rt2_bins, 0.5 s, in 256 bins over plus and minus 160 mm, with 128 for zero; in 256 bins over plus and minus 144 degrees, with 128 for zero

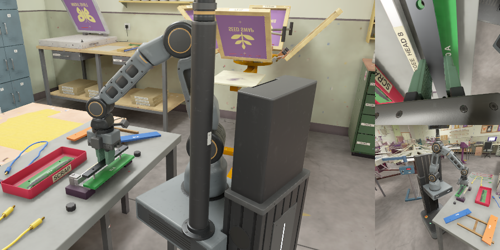R 342 187 81, 0 0 -100, -93 -37 1, 21. Base. Camera -509 685 586, 64 -67 -37, -72 -69 1

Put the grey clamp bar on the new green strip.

0 128 128 120 128 128 128 218 128 128 128
